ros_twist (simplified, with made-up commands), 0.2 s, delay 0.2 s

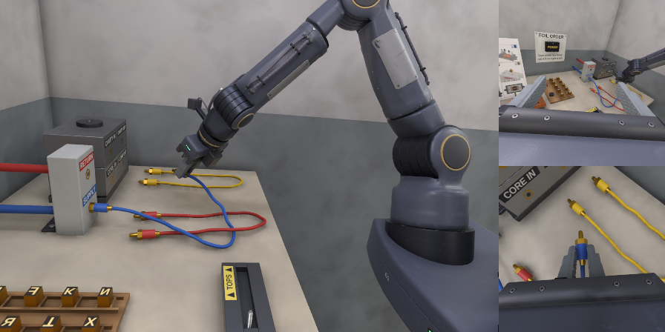R 565 -368 71, 46 -39 -80, -65 -76 -1, 16. L 331 202 323, 80 -60 -7, -59 -80 9, 110. Base. Camera 527 353 348, -16 -93 -33, -99 13 10

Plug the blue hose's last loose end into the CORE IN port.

right_twist: {linear: {x: 0.111, y: -0.009, z: -0.001}, angular: {x: 0.00, y: -0.04, z: 0.69}}
right_gripper: {position: 0.000}
left_twist: {linear: {x: 0.000, y: 0.000, z: 0.000}, angular: {x: 0.00, y: 0.00, z: 0.00}}
left_gripper: {position: 0.110}
cmd_vel: {linear: {x: 0.000, y: 0.000}, angular: {z: 0.00}}
